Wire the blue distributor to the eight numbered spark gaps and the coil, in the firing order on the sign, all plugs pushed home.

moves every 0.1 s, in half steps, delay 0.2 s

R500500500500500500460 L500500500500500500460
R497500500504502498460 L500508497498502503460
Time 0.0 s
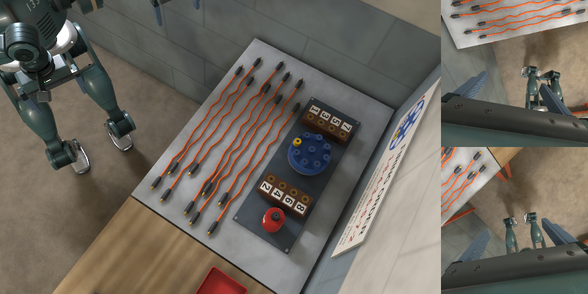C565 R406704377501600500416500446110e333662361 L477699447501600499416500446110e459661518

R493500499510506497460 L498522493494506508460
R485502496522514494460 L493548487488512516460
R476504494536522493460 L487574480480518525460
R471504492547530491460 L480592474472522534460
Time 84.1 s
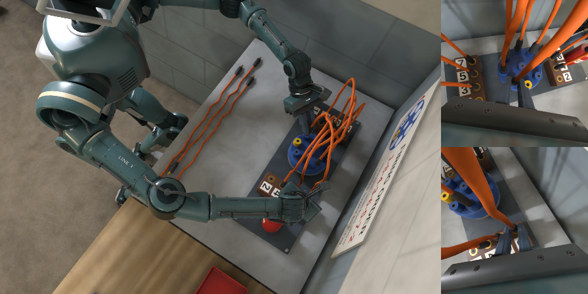C565 R574765334543581539567500426014e476710314 L578752383531581450415500447014e517708471

R496536499498500506500 L500536503505500504500
R494548498497498508500 L500546503507500508500
R494552498497498508500 L499550504
R494554498497498510500 L499550504
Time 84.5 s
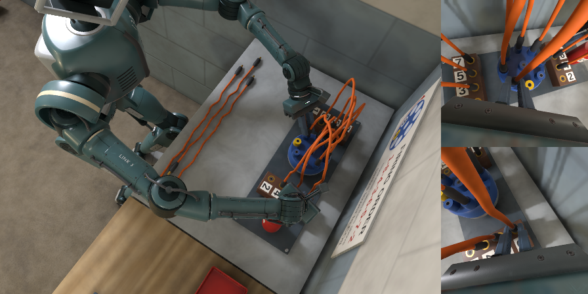C565 R574767334544581539567500426014e477711316 L578755383531581450415500447014e517710470

R494536498498500509500 L499536504
R496522499498500506500 L499522502506500505500
R498508499499500504500 L499510502503500502500
R500498500499500502500 L500498500502500501500
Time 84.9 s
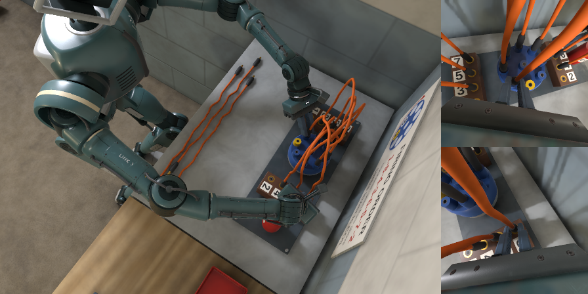C565 R574768334544581539567500426014e476712315 L578755383531581450415500447014e517711471

R500494500500500500500 L500496500
L500494500
hold
hold
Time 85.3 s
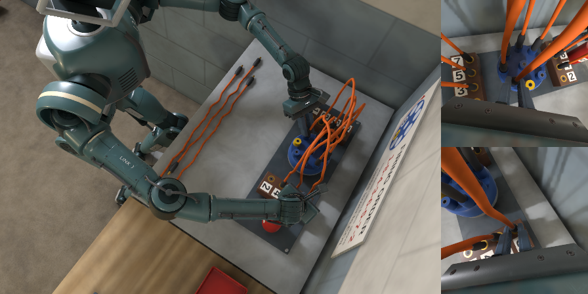C565 R574768334544581539567500426014e476712315 L578755383531581450415499447014e517711471

R500498500
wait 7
R500498500500500500510 L500494500500500497510
R500498500500500500508 L500494500500500497508
hold
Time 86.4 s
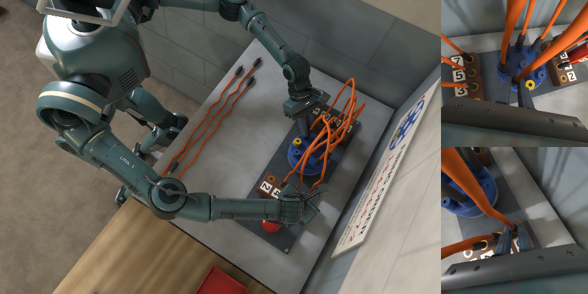C565 R574768334543581539567500426015e476712315 L578755383530581450415499447014e517711471

hold
L499506502
R497498500
R496494499 L499498502
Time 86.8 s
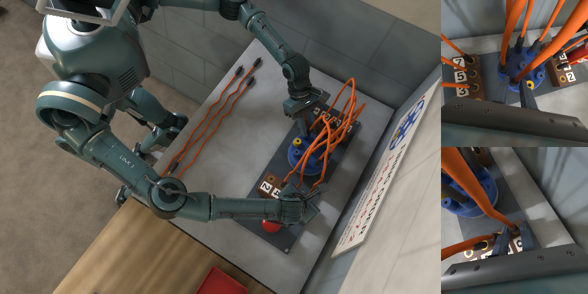C565 R574768334544581539567500426022e476712315 L578754383531581450415500447022e517710471

R492486497 L498488506
R486478495500502500500 L494476511
R475464493500508500500 L487462520
R465456493500514500500 L481452528
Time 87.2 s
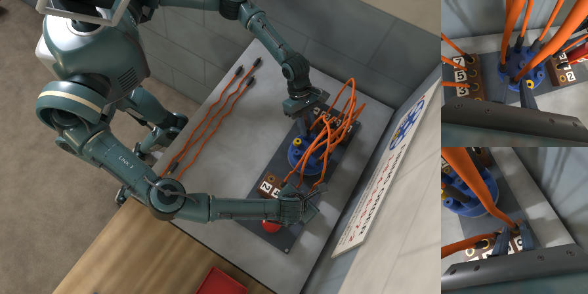C565 R573765333544581539567500426022e474710312 L577753383531581450415500447022e517709473

R454456497500528500500 L477450540
R446460504500542500500 L473456545
R446468514500550500500e447444461 L474468543
R451476521502554501500e462444478 L477476536
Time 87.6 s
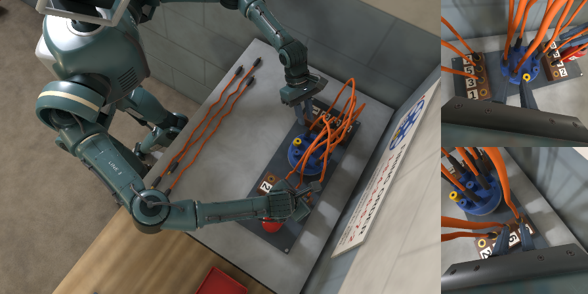C565 R565757332550581531554499416022e462702301 L573743390532581450415501447022e517705483

R453482525502556504500e477456490 L481482531
R451486528500558503500e486478495 L484486528
R447488530500554500500e492492497 L485490526499504502500
R437490532500538500500 L489494524502512501500
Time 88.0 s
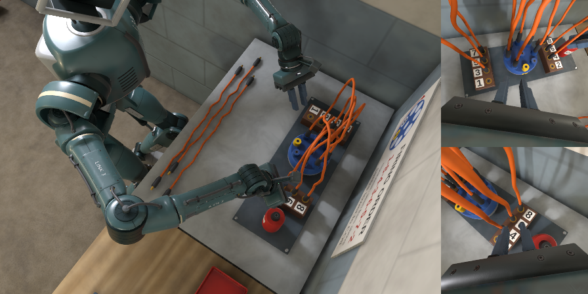C565 R554751336558581510517500402022e456693297 L568738398532581450415501447022e516703492

R424492533498514503500 L492496524506522499500
R410498524491490508500 L496500522512532494500
R404502509482470517500 L502504524523538490500
R412508490474460528500e463482486 L508508526534540486500e506474482
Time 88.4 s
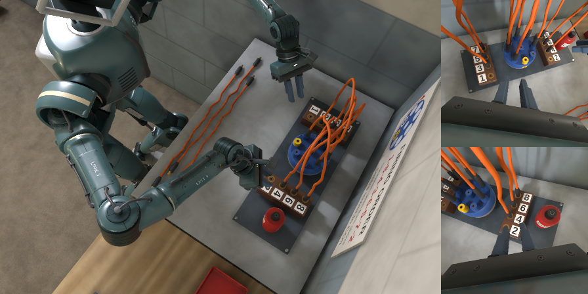C565 R539749343558582496497498400022e451692294 L566736403526582449410502458022e515703496

R420512476466458537500 L507514530545540481500
R430514469463460542500 L500520536553538480500
R432518473462462546500 L487526543557534481500
R424522484461464551500 L471530551559532482500
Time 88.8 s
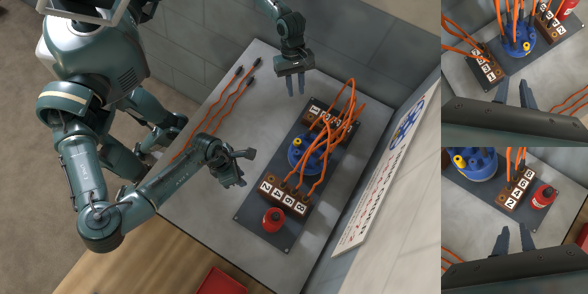C565 R521751340541591491526479406022e446688293 L567739409523591466403520489022e516698491

R412524500463468555500e543476526 L452538562562530485500
R401528514464472556500e554478534 L436544570563526488500
R394532522466474557500e565488543 L427550572563524490500
R391538527468476561500e578502553 L421558573566520493500
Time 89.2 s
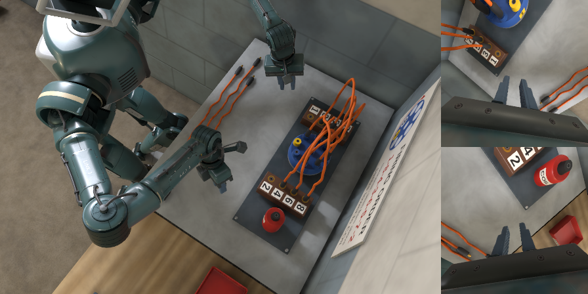C565 R504756338511595471558470424022e454684298 L559746421530595503407529523022e515693490

R397542529470482562500e588516566 L421564570568516494500
R408548528470486562500e594526581 L427572562566512496500e508506441
R425548525472490556500e588540583 L440574552564510496500e506506421
R445546518475494546500 L456568537552506495500e505524418
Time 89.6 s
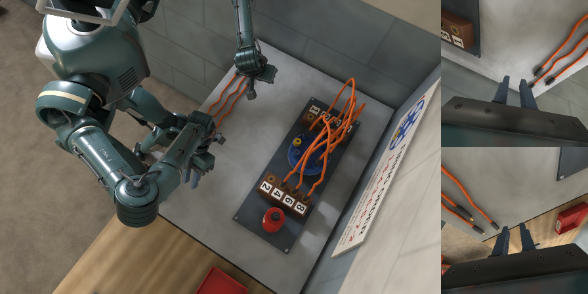C565 R482764343478583448579484441022e471686311 L542759436538583542413516547022e517694483

R463542512479498534500 L469560524540502493500e503540431
R482530507484500521500 L485546513525500494500
R492518504491500511500 L494530505512500497500
R497508500 L497512500
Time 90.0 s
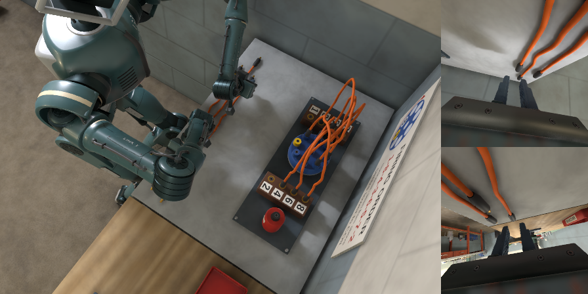C565 R471774347458562434584499446022e483696324 L534773443543561566416501553022e517700469

L498502499500500500500
hold
hold
R496506492 L505506506
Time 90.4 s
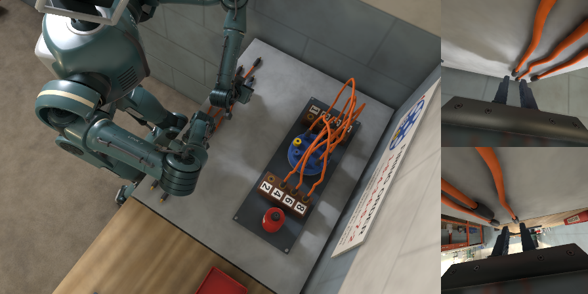C565 R470776347456559432584500446022e483698325 L533775443543559568415500553022e517701467

R491512483 L509512515
R487516475 L514520521
R486520472 L516522522500502500500
R487520475498500499500 L516520522
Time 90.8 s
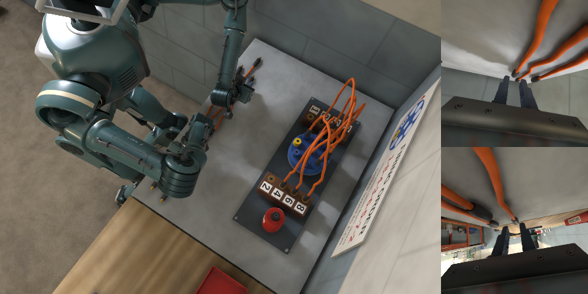C565 R469777344456559432584500446022e482698323 L535777445543559568415500553022e517702469

R487516480 L513516520
R490512487 L509512512
R493508492 L505508506
L504504505
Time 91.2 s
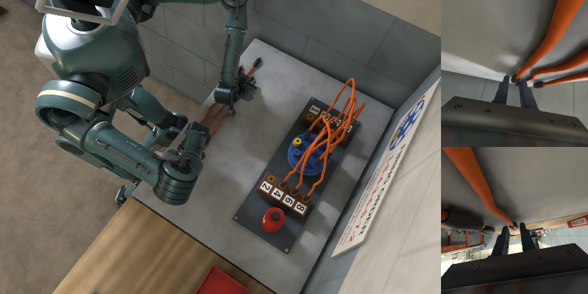C565 R466781339456559432584499446022e480700320 L538781450544559568416500554022e517704472

hold
hold
L502502501
R500502497500500500478 L502502501500500500478
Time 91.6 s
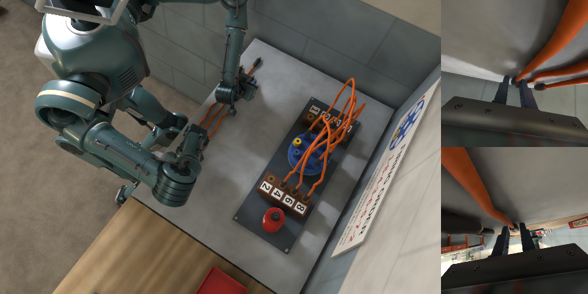C565 R466782339456559432584499446022e480700320 L538781450544559568416500554022e517704472

hold
hold
R497502500
hold
R497500500502500501500 L499500502
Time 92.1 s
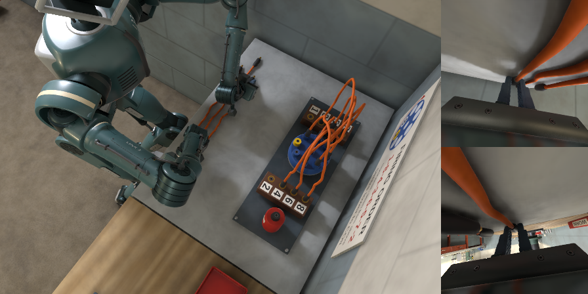C565 R466782339457559432584499446014e480700320 L538781450544559568416500554014e517704472

R500494500503500500500 L500494500498498503500
R504474498508500493500 L502474494489498504500
R512454497514502485500 L507452485480498503500
R526434490521504473500 L516432472464496500500
R540422481525504464500 L527422458448494498500
